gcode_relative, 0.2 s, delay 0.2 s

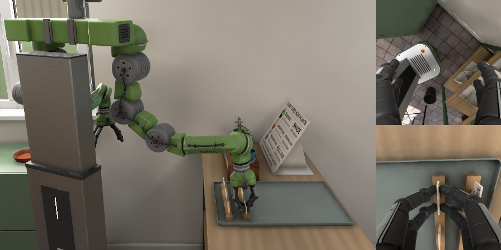R 138 -644 52, 5 -11 -99, -43 90 -12, 1, tips 19 -8 147, 18 8 147, -18 9 147, -18 -8 147. L 340 149 117, 0 0 -100, 87 -49 0, 126, tips 18 74 147, 18 -74 147, -18 -74 147, -18 74 147. Base. Camera -1125 -1023 797, 85 42 -31, 44 -90 -1

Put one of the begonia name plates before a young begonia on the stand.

T1 G91 G1 X7.0 Y7.5 Z22.8 A0.0 B0.0 C0.0 S0.0
T1 M100 (thumb) 0.0 3.2 -1.9
T1 M100 (index) 0.0 -4.2 -2.8
T1 M100 (middle) 0.0 -4.0 -2.5
T1 M100 (ring) 0.0 4.4 -3.0
